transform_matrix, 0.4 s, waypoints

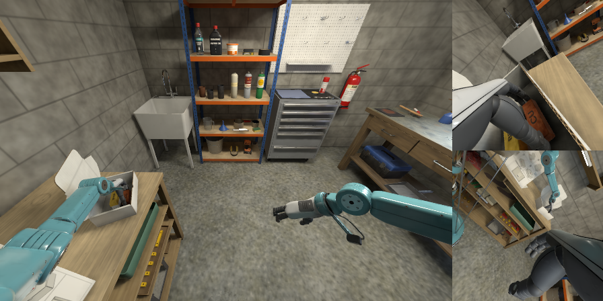R 429 -151 152, 21 0 -98, -1 100 0, 67, tips 16 6 124, 21 87 125, 4 88 125. L 477 617 27, 3 -4 -100, -82 -57 0, 82, tips 15 5 125, 22 -92 126, 4 -92 126. Base. Head 11 37. Camera 114 17 674, 78 16 -61, 20 -98 0
right matrix: -0.978 -0.012 0.210 0.429 -0.013 1.000 -0.002 -0.151 -0.210 -0.004 -0.978 0.152; gripper: 0.067; thumb: 0.016 0.006 0.124; index: 0.021 0.087 0.125; middle: 0.004 0.088 0.125
left matrix: 0.570 -0.821 0.029 0.477 -0.820 -0.571 -0.043 0.617 0.051 0.001 -0.999 0.027; gripper: 0.082; thumb: 0.015 0.005 0.125; index: 0.022 -0.092 0.126; middle: 0.004 -0.092 0.126
base: 0.000 0.000 0.000
head: 0.201 0.650

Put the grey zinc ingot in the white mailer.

right matrix: -0.978 -0.012 0.210 0.430 -0.013 1.000 -0.002 -0.151 -0.210 -0.004 -0.978 0.152; middle: 0.004 0.087 0.125
left matrix: 0.570 -0.821 0.027 0.477 -0.820 -0.571 -0.043 0.617 0.051 0.002 -0.999 0.100; gripper: 0.096; thumb: 0.015 0.011 0.123; index: 0.022 -0.105 0.124; middle: 0.004 -0.107 0.126
base: 0.000 0.000 0.001
head: 0.200 0.652
